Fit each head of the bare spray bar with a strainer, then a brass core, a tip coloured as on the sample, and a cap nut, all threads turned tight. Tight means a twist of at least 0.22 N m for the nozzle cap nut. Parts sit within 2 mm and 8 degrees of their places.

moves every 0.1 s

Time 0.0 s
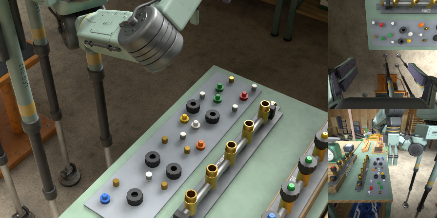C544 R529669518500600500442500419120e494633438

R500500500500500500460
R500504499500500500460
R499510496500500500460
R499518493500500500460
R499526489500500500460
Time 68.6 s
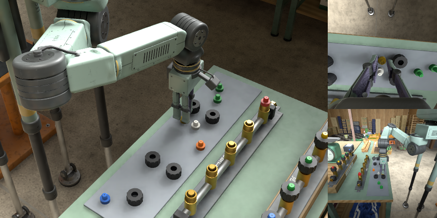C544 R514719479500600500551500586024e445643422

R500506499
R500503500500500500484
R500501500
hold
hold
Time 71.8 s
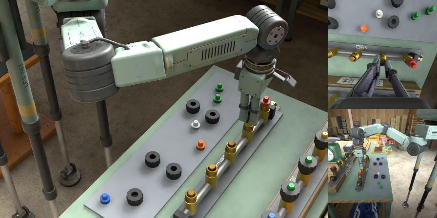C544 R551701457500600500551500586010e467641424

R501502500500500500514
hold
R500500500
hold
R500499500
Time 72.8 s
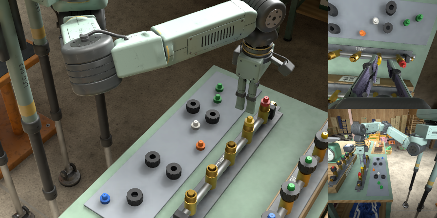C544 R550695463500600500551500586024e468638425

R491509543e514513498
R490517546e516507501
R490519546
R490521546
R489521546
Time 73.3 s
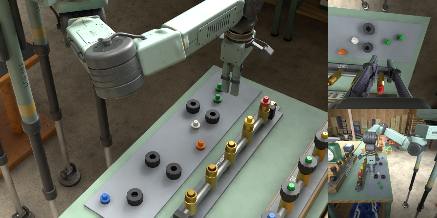C544 R544704490500600499551501586024e478641427

R490520545
R490520543
R492517536
R494514526
R497510513
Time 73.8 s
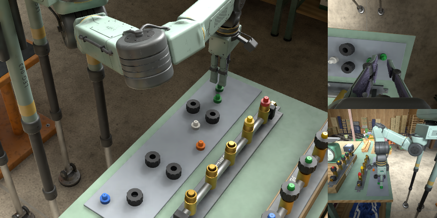C544 R539713508500600499551501586024e491640433

R499506504
R500503501
hold
hold
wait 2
R501505500
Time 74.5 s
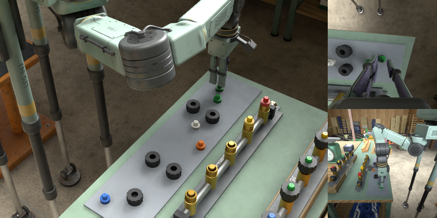C544 R539715510500600500551500586024e492641433

R501510500
R500511500
R500510500
R500507500
R500503500500500500484
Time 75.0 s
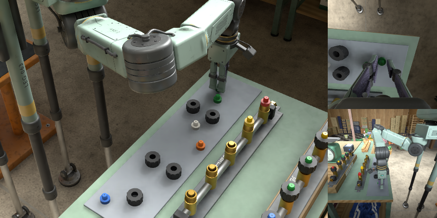C544 R540720510500600500551500586024e494643433

hold
hold
hold
hold
R500500500500500500496
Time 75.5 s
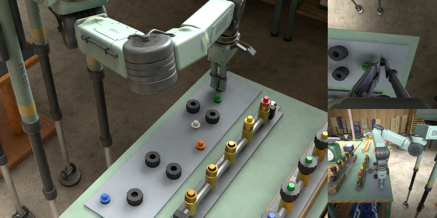C544 R540720510500600500551500586010e494643433

R500498500
R500492499
R500485497
R499478489
R500474479
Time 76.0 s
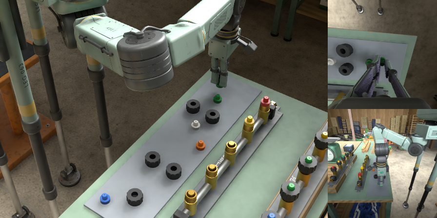C544 R539714507500600500551500586010e490641432

R500476465e468499486
R499480454e462504484
R499485449
R500488449
R499489448
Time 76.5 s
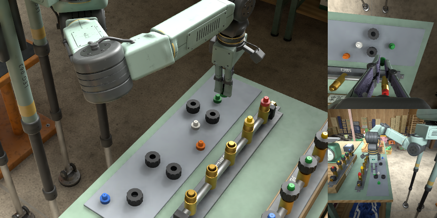C544 R539703483500600501551499586010e470642425

R499489447
R499489447
R499489446
R500489446
R500492450
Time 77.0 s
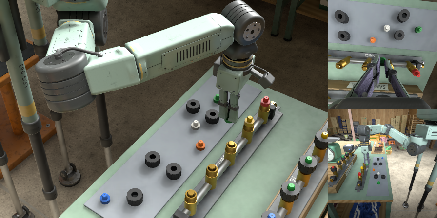C544 R539697454500600501551499586010e455644422

R499498460
R500503470
R500506484
R500506496
hold
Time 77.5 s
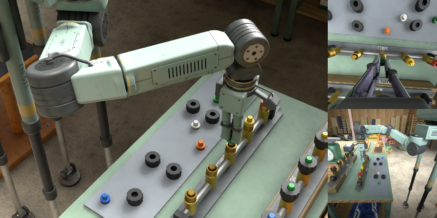C544 R539698440500600500551500586010e451646421

hold
hold
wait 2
R501503500
R501506500
R500507500
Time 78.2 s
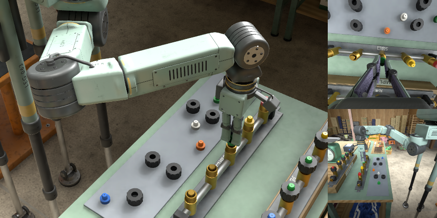C544 R539700440500600500551500586010e451647421

R500506500
R500504500
R500503500500500500513
hold
hold
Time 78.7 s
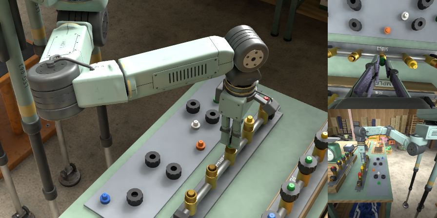C544 R539702440500600500551500586018e451648420

hold
hold
hold
R500498500
R500492500
R500486503
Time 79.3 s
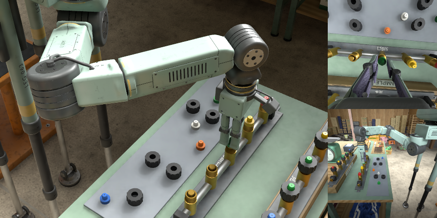C544 R539700440500600500551500586023e451647421

R500487516
R499491531e507495501
R499499543
R499507550
R499512552
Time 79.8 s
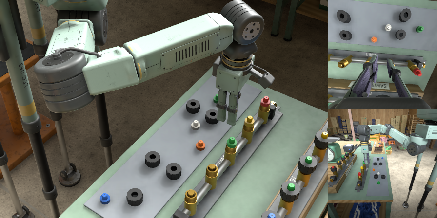C544 R539698458500600499551500586023e456644422

R498513552
R498513552
R499513553
R499516551
R499519548
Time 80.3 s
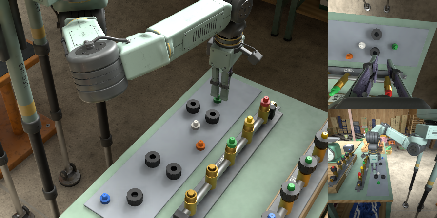C544 R537705487500600499551501586023e472641425

R499521536
R499521522
R500515509
R500509503
R500504500
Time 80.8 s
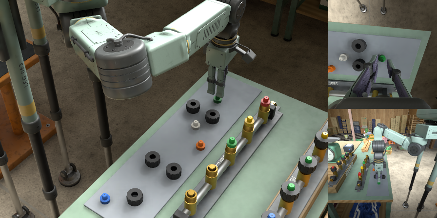C544 R537714498500600500551500586023e482642428

hold
hold
hold
hold
R500505499
R500510499e502509498
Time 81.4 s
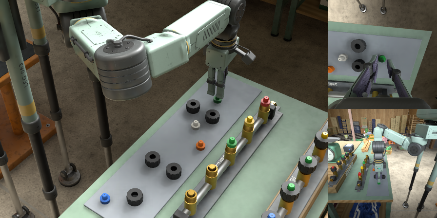C544 R537716498500600500551500586023e481643428

R501512500e503509498
R501510500
R500507500
R500503500500499500485
hold
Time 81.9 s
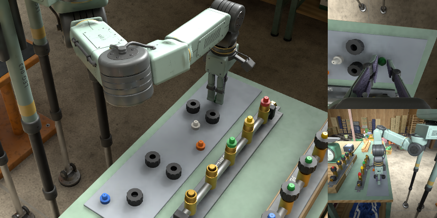C544 R537720498500600500551500586023e483646427

hold
hold
hold
R500500500500500500496
R500499500
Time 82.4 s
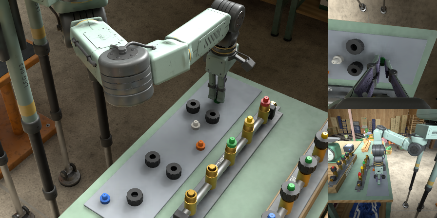C544 R537720498500600500551500586010e483646427

R500493499
R499485497
R498478490
R497475481
R495477468
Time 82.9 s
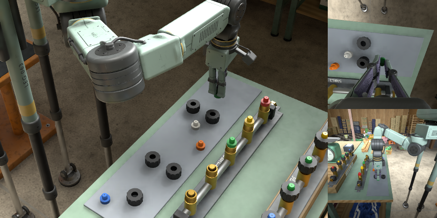C544 R536711493500600500551500586010e476642426

R494481458
R493486454
R493489451
R493491452
R493490451e468508496
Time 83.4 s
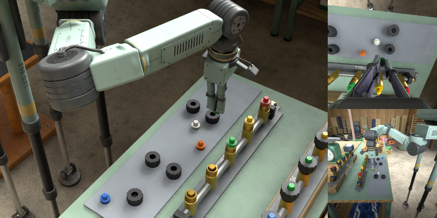C544 R533703468500600501551499586010e455644422

R493490451
R493491452
R493491452
R493491451
R493491451
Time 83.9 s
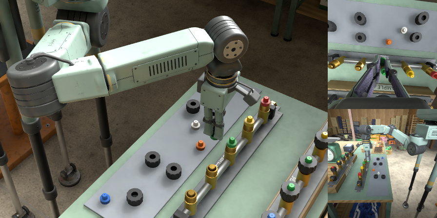C544 R529698441500600501551499586010e441647421

R493493453
R494499462
R496504473
R498507486
R500506496
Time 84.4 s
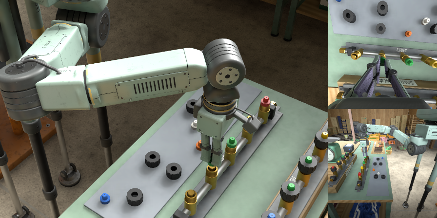C544 R526697423500600501551500586010e437649421

R501504500
hold
R500500500
hold
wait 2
R500503501
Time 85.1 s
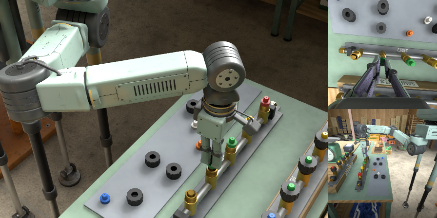C544 R527699423500600500551500586010e437649421

R500505501
R500506500
R500506500
R500505500
R500503500500500500513
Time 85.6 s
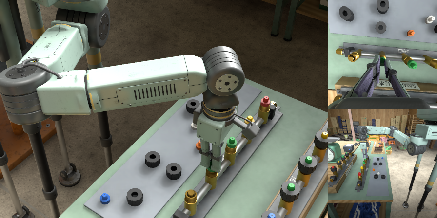C544 R527701423500600500551500586010e437651421

hold
hold
hold
hold
hold
R500499500
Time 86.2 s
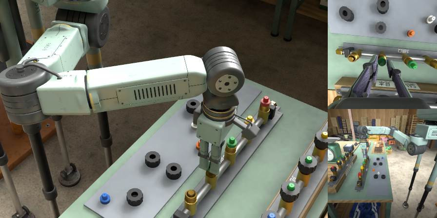C544 R527702423500600500551500586023e437651421

R500492500
R497486499
R484487498
R469493496
R456502494
